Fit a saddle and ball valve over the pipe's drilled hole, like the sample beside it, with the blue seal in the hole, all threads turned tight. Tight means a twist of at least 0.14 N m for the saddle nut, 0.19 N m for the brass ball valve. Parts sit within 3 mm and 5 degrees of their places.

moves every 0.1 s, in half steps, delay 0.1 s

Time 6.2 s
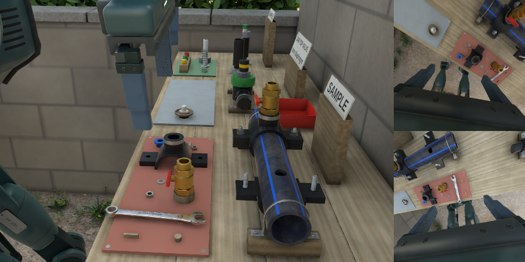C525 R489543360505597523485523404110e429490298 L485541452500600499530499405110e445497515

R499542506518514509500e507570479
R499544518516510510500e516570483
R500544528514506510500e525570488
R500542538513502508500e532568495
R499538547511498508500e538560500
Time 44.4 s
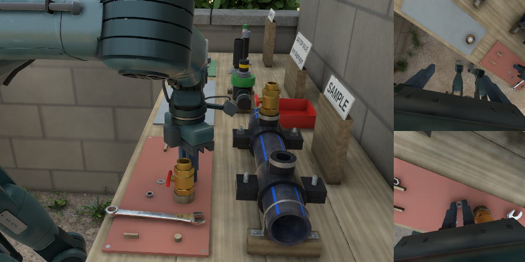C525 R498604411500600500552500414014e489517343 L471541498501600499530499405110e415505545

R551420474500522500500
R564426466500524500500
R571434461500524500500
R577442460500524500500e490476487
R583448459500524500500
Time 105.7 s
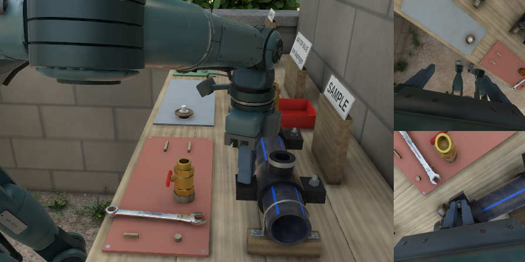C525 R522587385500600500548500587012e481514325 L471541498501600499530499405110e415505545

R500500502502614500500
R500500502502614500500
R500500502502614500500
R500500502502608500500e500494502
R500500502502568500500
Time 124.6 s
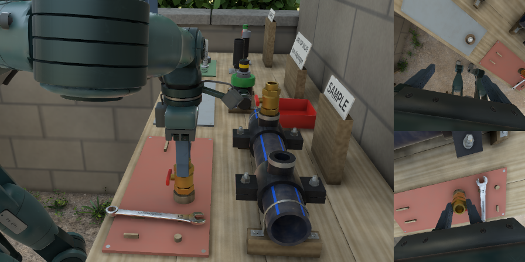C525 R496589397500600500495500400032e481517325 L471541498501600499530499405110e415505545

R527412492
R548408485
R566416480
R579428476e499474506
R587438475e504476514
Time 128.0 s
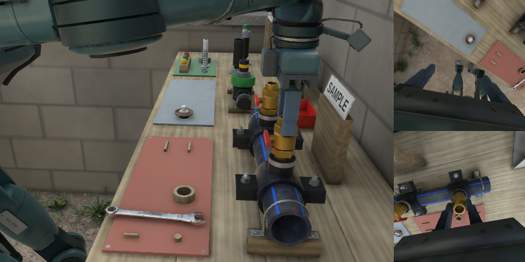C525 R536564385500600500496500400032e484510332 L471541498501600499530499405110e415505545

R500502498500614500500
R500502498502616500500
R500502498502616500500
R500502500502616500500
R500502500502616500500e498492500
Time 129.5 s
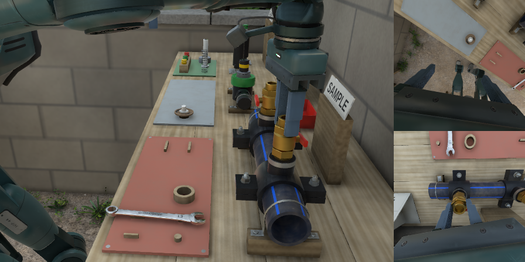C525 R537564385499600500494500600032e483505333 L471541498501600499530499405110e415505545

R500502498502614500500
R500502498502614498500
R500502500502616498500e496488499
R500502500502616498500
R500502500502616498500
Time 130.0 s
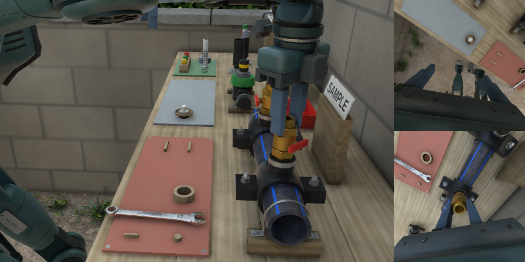C525 R537564385499600500584501555032e483502333 L471541498501600499530499405110e415505545

R500502498502616498500
R500502498502608498500
R500502500502568498500e496490499
R500502500502526498500
hold
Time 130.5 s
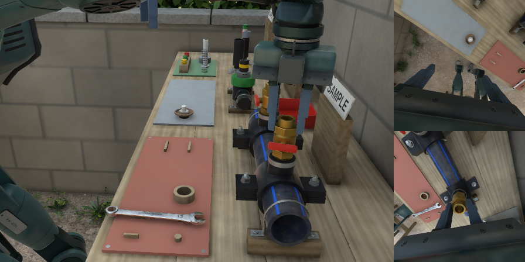C525 R536564385499600500594501467032e482500334 L471541498501600499530499405110e415505545

hold
R500498500500500500500
hold
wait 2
R500500500500500500511
hold
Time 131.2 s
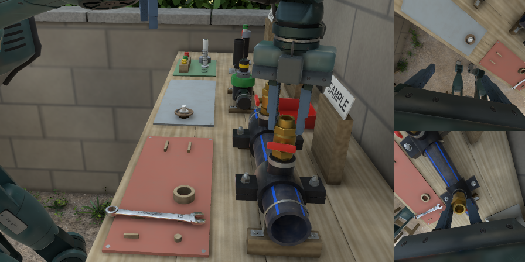C525 R536564385499600500593501464032e482500334 L471541498501600499530499405110e415505545

hold
hold
R500500500500496500500
R500500500500460498500
R500502500500414498500
R500502500500388500500
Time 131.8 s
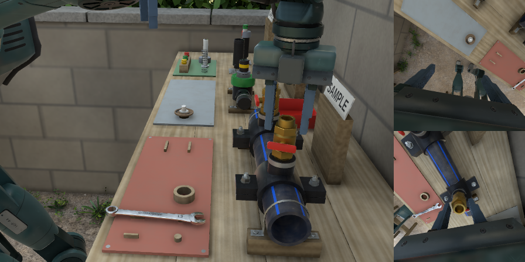C525 R537564385500600500595500468043e482500334 L471541498501600499530499405110e415505545

R500500498500382500500
R500498498500380500500
R500500500498380500500e500504498
R500500502498380500500
R500500502500380498500
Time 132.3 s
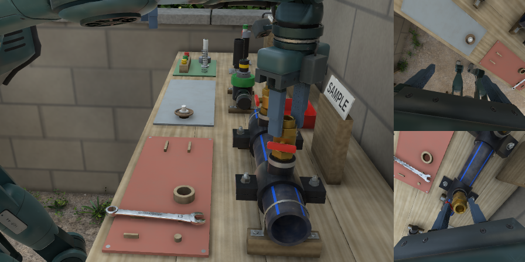C525 R536564384500600500577500564043e483503333 L471541498501600499530499405110e415505545

R500500500500380500500
R500500498500380500500
R500500500500380500500e500502500
R500500500500382498500
R500498500498382498500
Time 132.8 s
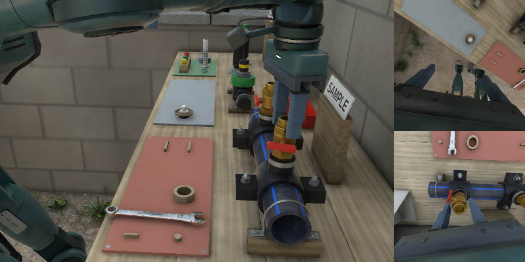C525 R536564384500600500479500598043e483505332 L471541498501600499530499405110e415505545

R500500498498380500500
R500502500500380500500
R500502500500380500500
R500500500498380500500e500502500
R500500500498380500500
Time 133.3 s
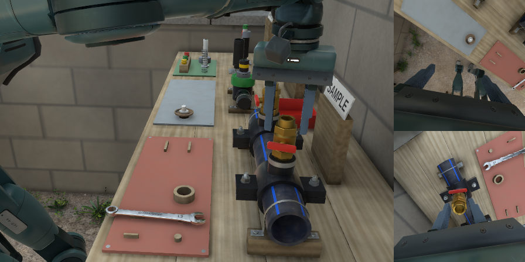C525 R536564385500600500404500527043e483508332 L471541498501600499530499405110e415505545

R500498502500382500500
R500500500500382500500
R500500500500380500500e500500500
R500500500500380500500
R500500500500380498500
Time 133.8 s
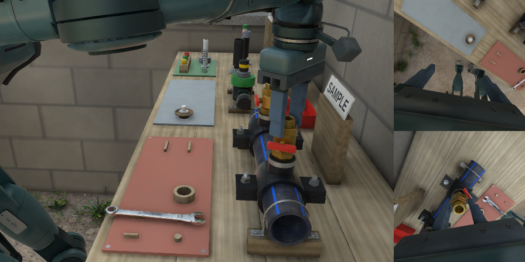C525 R536564384500600500440500420043e483509331 L471541498501600499530499405110e415505545

R500502500498384498478
R500500500498420500500
R500500500500466500500
R500500498500492500500
R500500498500502500500
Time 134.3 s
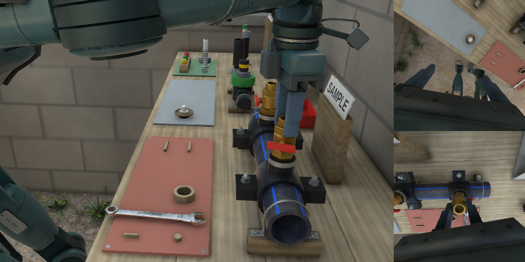C525 R537564385500600500515500401032e483510331 L471541498501600499530499405110e415505545

R500500500500540500500
R500500500500588500500e498492500
R500500498502614500500
R500500498502620500500
R500500498502620500500
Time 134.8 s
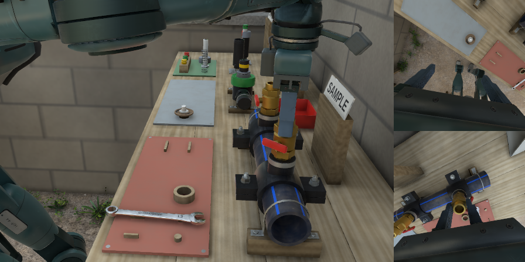C525 R537564385500600500465500406032e483509332 L471541498501600499530499405110e415505545

R500500500502620500500e498492500
R500500500502620500500
R500500498504620499500
R500500498504622499500
R500500498502622500500e495490497
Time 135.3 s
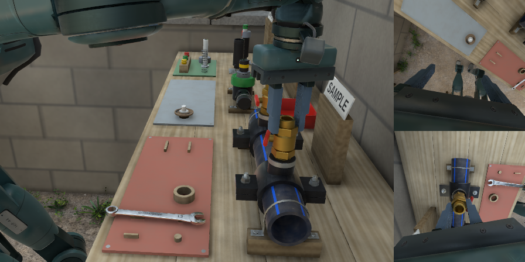C525 R536564385500600499401499488032e483508332 L471541498501600499530499405110e415505545

R500500500502620500500
R500500500502620498500
R500500498502620498500
R500500498502622498500e495490497
R500500498502622498500
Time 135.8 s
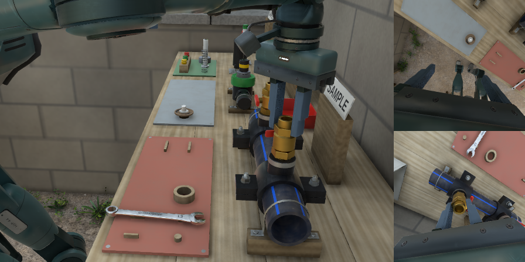C525 R536564385499600499444500583032e483506332 L471541498501600499530499405110e415505545

R500500500502620498500
R500500500502620500500
R500500500502620500500e496488501
R500500500502620500500
R500500500502620500500
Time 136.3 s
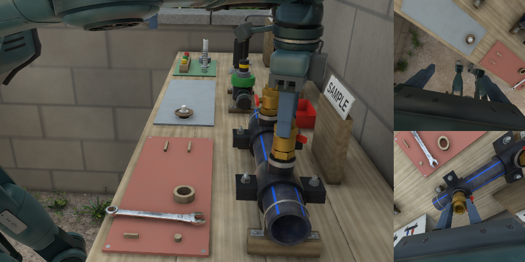C525 R536564385499600500548500588032e483504333 L471541498501600499530499405110e415505545

R500500500502622500500
R500500500502622498500
R500500500502620498500e496486501
R500500500502616498500
R500500500502582498500
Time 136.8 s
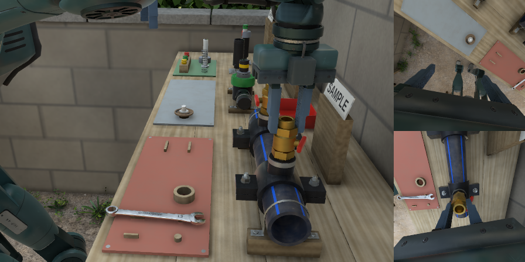C525 R536565385499600500600501497032e482501334 L471541498501600499530499405110e415505545

R500500500502536498500
hold
hold
R500500500502500498511
hold
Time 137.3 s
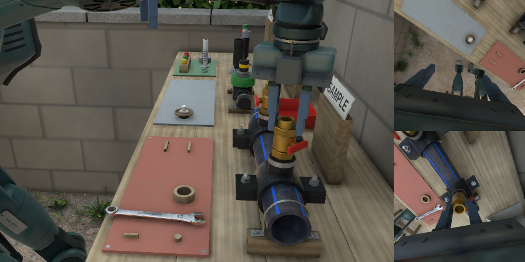C525 R536565385499600500592501461032e482500334 L471541498501600499530499405110e415505545

hold
hold
R500500500500496500500
R500500500500460500500
R500500500500414500500
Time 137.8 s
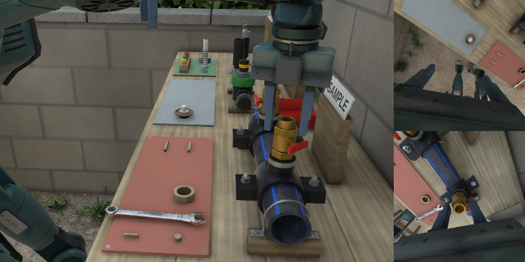C525 R536565385500600500592500461043e482500333 L471541498501600499530499405110e415505545

R500500498498388500500
R500500498498382498500e502506498
R500500500500380498500
R500500502500380500500
R500502500498380500500
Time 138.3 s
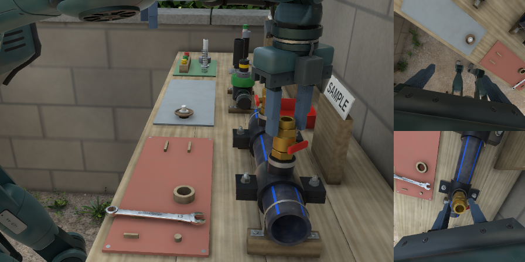C525 R536564384500600500585500552043e482502332 L471541498501600499530499405110e415505545

R500500500498380500500
R500500500500380500500e500504498
R500500500500380500500
R500500500500380498500
R500500500500380498500
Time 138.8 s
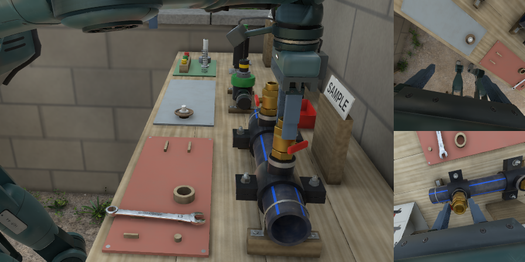C525 R536564385500600500493500600043e483505332 L471541498501600499530499405110e415505545

R500500500498380500500
R500500500498380500500e500502500
R500500500500380500500
R500500500500380500500
R500502500498382500500
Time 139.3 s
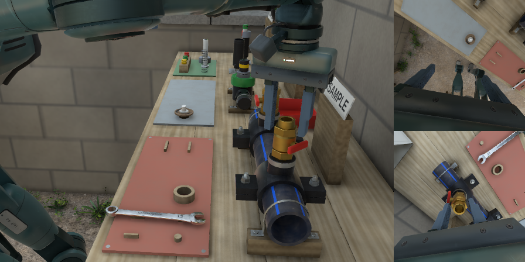C525 R536564385500600500413500549043e483507332 L471541498501600499530499405110e415505545

R500500500498382498500
R500500500500380500500e497502496
R500500500500380500500
R500500500500380500500
R500500500498380500500
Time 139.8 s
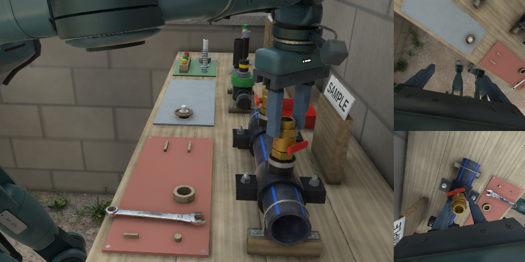C525 R536565384500600500416500446043e483508331 L471541498501600499530499405110e415505545

R500500500498380500500
R500500500498382500478e498500498
R500500500500420500500
R500498500500466500500
hold
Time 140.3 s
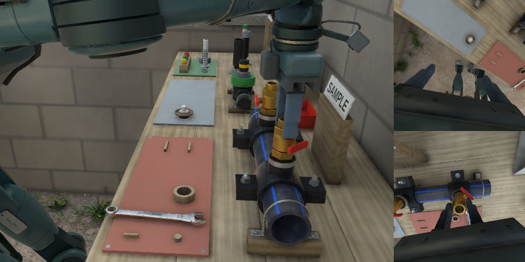C525 R536565385500600500510500400032e483510331 L471541498501600499530499405110e415505545

R500500500500502500500
R500500500500540500500
R500500500500586500500
R500500498500612500500
R500500498502618500500e498492498
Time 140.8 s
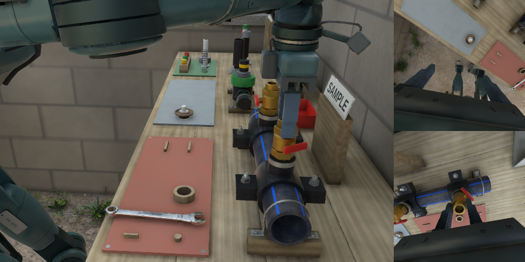C525 R536565385500600500494500400032e484510332 L471541498501600499530499405110e415505545

R500500498502620500500
R500500498502620500500
R500500498502620500500
R500500498502620500500e498488500
R500500498502622500500
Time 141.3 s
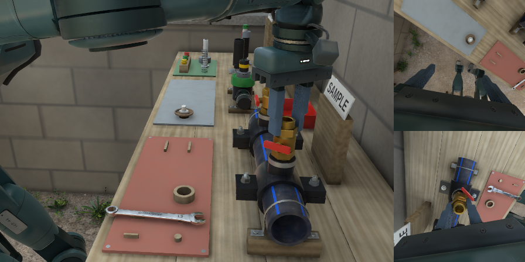C525 R536565385500600499405499468032e484508332 L471541498501600499530499405110e415505545

R500500498502622498500
R500500498502620498500
R500500498502620498500
R500500498502620498500
R500500498502620498500e496486499
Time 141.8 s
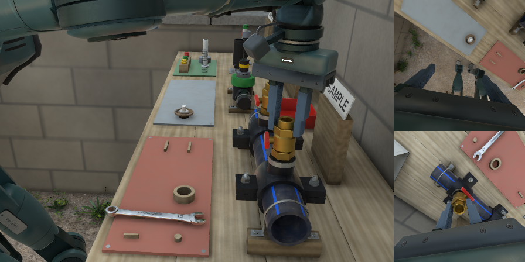C525 R537565385499600499428500570032e483507332 L471541498501600499530499405110e415505545

R500500498502620498500
R500500498502620498500
R500500498502620500500
R500500500502620500500
R500500500502620500500
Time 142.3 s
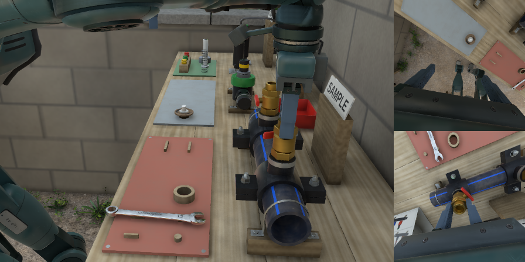C525 R537565385500600500528500596032e483504332 L471541498501600499530499405110e415505545

R500500500502620500500e496486501
R500500500502620500500
R500500500502620500500
R500500500502620500500
R500500500502618498500
